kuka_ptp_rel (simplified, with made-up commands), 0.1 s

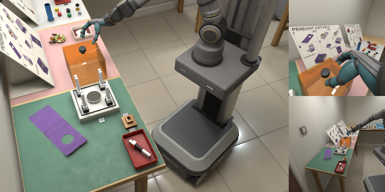R joints 67 16 23 111 -79 3 131, 457 -370 182, 68 4 -74, 5 -100 0, 58, tips 12 4 105, 17 75 106, 4 75 105. Torso joints 500. Base. Camera 1042 553 1008, -47 -46 -75, -71 71 1

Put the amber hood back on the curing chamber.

PTP_REL {A1 -3.29, A2 0.57, A3 -3.28, A4 -0.50, A5 -4.00, A6 -0.39, A7 4.58}
GRIP(53.4)
SET_thumb({thumb_x -0.1, thumb_y 3.9, thumb_z 0.0})
SET_index({index_x 0.3, index_y -3.5, index_z 0.2})
SET_middle({middle_x 0.0, middle_y -5.2, middle_z 0.0})
